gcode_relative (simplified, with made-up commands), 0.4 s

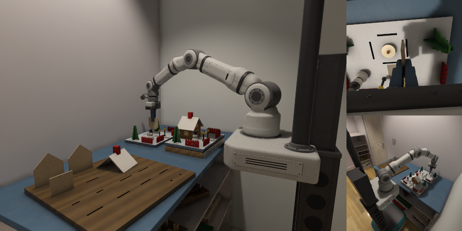R 734 -226 112, 0 1 -100, -2 -100 -1, 3. Base. Camera -17 958 387, 45 -88 -17, -89 -45 0

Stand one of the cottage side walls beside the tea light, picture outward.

G91 G1 X0.3 Y-4.8 Z-16.4 A0.2 B0.1 C-0.3 S0.0
